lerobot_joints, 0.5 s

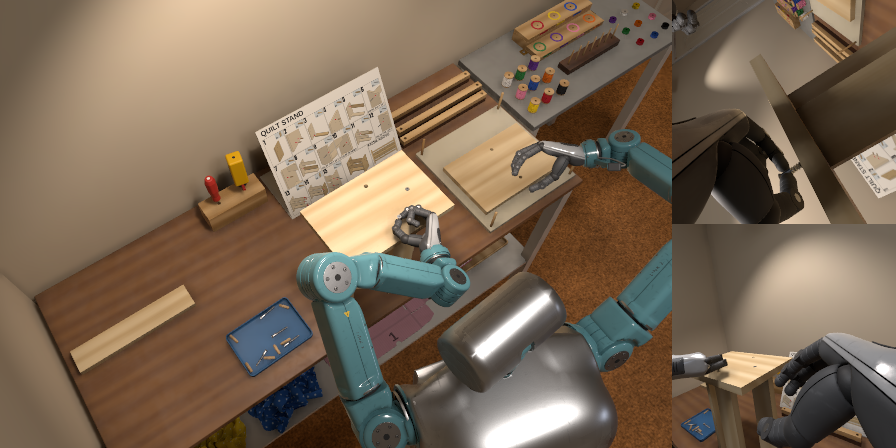R joints -12 129 0 92 -148 -65 -54, 461 -280 1227, -22 80 -55, 84 45 32, 38, tips 15 20 124, 21 73 125, 4 73 125. L joints 133 7 -108 127 -144 100 -138, 486 30 1203, 81 56 -19, -58 81 -8, 0, tips 18 -35 107, 19 -55 108, 6 -45 63. Torso joints 304. Base. Camera -157 383 2397, 48 -16 -86, -34 -94 -2
{"right_j1.pos": -12.2, "right_j2.pos": 129.3, "right_j3.pos": -0.2, "right_j4.pos": 92.1, "right_j5.pos": -147.9, "right_j6.pos": -65.0, "right_j7.pos": -54.3, "right_grip.pos": 40, "right_thumb_x.pos": 15.0, "right_thumb_y.pos": 20.2, "right_thumb_z.pos": 123.9, "right_index_x.pos": 21.0, "right_index_y.pos": 73.4, "right_index_z.pos": 125.4, "right_middle_x.pos": 3.9, "right_middle_y.pos": 73.3, "right_middle_z.pos": 125.0, "left_j1.pos": 133.2, "left_j2.pos": 7.4, "left_j3.pos": -108.4, "left_j4.pos": 126.6, "left_j5.pos": -143.6, "left_j6.pos": 99.7, "left_j7.pos": -138.4, "left_grip.pos": 0, "left_thumb_x.pos": 18.2, "left_thumb_y.pos": -35.1, "left_thumb_z.pos": 106.5, "left_index_x.pos": 18.7, "left_index_y.pos": -55.1, "left_index_z.pos": 108.2, "left_middle_x.pos": 6.5, "left_middle_y.pos": -45.4, "left_middle_z.pos": 62.6, "t1.pos": 304.1, "forward.pos": 0.0, "left.pos": 0.0, "turn_left.pos": 0.0}

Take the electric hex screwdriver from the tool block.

{"right_j1.pos": -12.2, "right_j2.pos": 129.3, "right_j3.pos": -0.2, "right_j4.pos": 92.1, "right_j5.pos": -147.9, "right_j6.pos": -65.0, "right_j7.pos": -54.3, "right_grip.pos": 40, "right_thumb_x.pos": 14.8, "right_thumb_y.pos": 19.6, "right_thumb_z.pos": 124.3, "right_index_x.pos": 20.5, "right_index_y.pos": 73.5, "right_index_z.pos": 125.4, "right_middle_x.pos": 4.1, "right_middle_y.pos": 73.5, "right_middle_z.pos": 125.2, "left_j1.pos": 133.2, "left_j2.pos": 7.4, "left_j3.pos": -108.4, "left_j4.pos": 126.6, "left_j5.pos": -143.6, "left_j6.pos": 99.7, "left_j7.pos": -138.4, "left_grip.pos": 6, "left_thumb_x.pos": 17.1, "left_thumb_y.pos": -32.2, "left_thumb_z.pos": 106.7, "left_index_x.pos": 18.2, "left_index_y.pos": -62.3, "left_index_z.pos": 108.3, "left_middle_x.pos": 6.5, "left_middle_y.pos": -43.0, "left_middle_z.pos": 73.3, "t1.pos": 304.1, "forward.pos": 0.2, "left.pos": -0.1, "turn_left.pos": 0.0}
